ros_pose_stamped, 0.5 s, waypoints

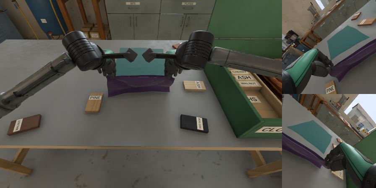R 547 -105 912, 16 0 -99, 99 0 16, 0, tips 15 38 125, 22 50 126, 4 50 126, -13 47 122, -28 49 110. L 549 112 912, 16 1 -99, -99 -1 -16, 0, tips 16 -37 125, 23 -51 126, 4 -48 126, -13 -47 122, -28 -49 109. Base. Head 0 38. Camera 168 0 1234, 66 0 -75, 0 -100 0
right_pose: {position: {x: 0.5473, y: -0.1052, z: 0.9120}, orientation: {x: 0.704, y: 0.706, z: 0.055, w: 0.057}}
right_gripper: {position: 0.0000}
right_thumb: {thumb_x: 0.0148, thumb_y: 0.0378, thumb_z: 0.1247}
right_index: {index_x: 0.0216, index_y: 0.0503, index_z: 0.1255}
right_middle: {middle_x: 0.0041, middle_y: 0.0499, middle_z: 0.1262}
right_ring: {ring_x: -0.0127, ring_y: 0.0470, ring_z: 0.1218}
right_little: {little_x: -0.0276, little_y: 0.0494, little_z: 0.1095}
left_pose: {position: {x: 0.5489, y: 0.1119, z: 0.9122}, orientation: {x: -0.708, y: 0.702, z: -0.056, w: 0.060}}
left_gripper: {position: 0.0000}
left_thumb: {thumb_x: 0.0163, thumb_y: -0.0374, thumb_z: 0.1251}
left_index: {index_x: 0.0227, index_y: -0.0510, index_z: 0.1259}
left_middle: {middle_x: 0.0041, middle_y: -0.0485, middle_z: 0.1262}
left_ring: {ring_x: -0.0127, ring_y: -0.0473, ring_z: 0.1217}
left_little: {little_x: -0.0280, little_y: -0.0494, little_z: 0.1088}
base: {forward: 0.0000, left: 0.0000, turn_left: 0.000}
head: {pan: 0.000, tilt: 0.663}

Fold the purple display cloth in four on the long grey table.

right_pose: {position: {x: 0.5114, y: -0.1056, z: 0.8900}, orientation: {x: 0.704, y: 0.706, z: 0.055, w: 0.059}}
right_thumb: {thumb_x: 0.0165, thumb_y: 0.0537, thumb_z: 0.1192}
right_index: {index_x: 0.0202, index_y: 0.0407, index_z: 0.1217}
right_middle: {middle_x: 0.0045, middle_y: 0.0451, middle_z: 0.1236}
right_ring: {ring_x: -0.0127, ring_y: 0.0476, ring_z: 0.1216}
right_little: {little_x: -0.0275, little_y: 0.0502, little_z: 0.1095}
left_pose: {position: {x: 0.5131, y: 0.1116, z: 0.8909}, orientation: {x: -0.708, y: 0.702, z: -0.058, w: 0.061}}
left_thumb: {thumb_x: 0.0167, thumb_y: -0.0554, thumb_z: 0.1185}
left_index: {index_x: 0.0206, index_y: -0.0416, index_z: 0.1222}
left_middle: {middle_x: 0.0047, middle_y: -0.0431, middle_z: 0.1232}
left_ring: {ring_x: -0.0127, ring_y: -0.0472, ring_z: 0.1217}
left_little: {little_x: -0.0278, little_y: -0.0502, little_z: 0.1087}
base: {forward: -0.0001, left: 0.0002, turn_left: 0.000}
head: {pan: -0.002, tilt: 0.664}
